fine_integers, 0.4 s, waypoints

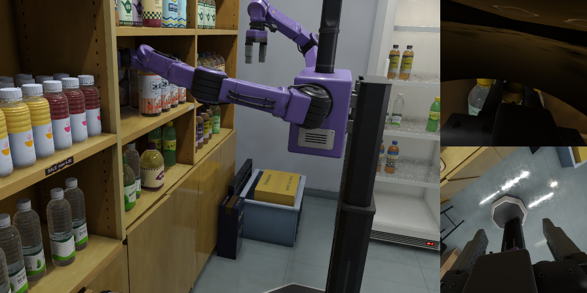R 348 -274 1262, 0 0 -100, -34 -94 0, 94. L 798 286 1278, 83 56 0, 56 -83 -1, 33. Base. Camera 7 1291 1383, 28 -91 -31, -95 -31 4
34823,-27405,126156,-30929,5434,72,9400,79817,28583,127752,-18853,-5756,-18736,3252,0,0,0

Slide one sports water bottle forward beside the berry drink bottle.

34699,-27435,126180,-30923,5434,56,9400,75097,29271,127988,-19336,-5057,-19293,7,0,-2,0
